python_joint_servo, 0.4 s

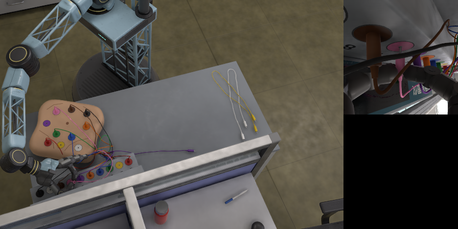R joints -2 97 95 51 -51 77 -159, 744 569 128, -45 61 -65, -86 -48 14, 6, tips 0 -16 157, 30 115 164, 0 13 160, -30 115 165. Torso joints 544. Base. Camera 952 1186 1811, -39 -28 -88, -67 74 6
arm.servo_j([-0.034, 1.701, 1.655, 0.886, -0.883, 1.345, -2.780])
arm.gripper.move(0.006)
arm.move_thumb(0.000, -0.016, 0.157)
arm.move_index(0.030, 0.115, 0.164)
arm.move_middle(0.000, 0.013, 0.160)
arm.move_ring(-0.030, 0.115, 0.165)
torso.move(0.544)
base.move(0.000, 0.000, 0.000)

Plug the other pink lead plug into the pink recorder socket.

arm.servo_j([0.007, 1.689, 1.643, 0.942, -0.900, 1.322, -2.783])
arm.gripper.move(0.000)
arm.move_thumb(0.000, -0.012, 0.155)
arm.move_index(0.030, 0.112, 0.167)
arm.move_middle(0.000, 0.008, 0.158)
arm.move_ring(-0.030, 0.110, 0.168)
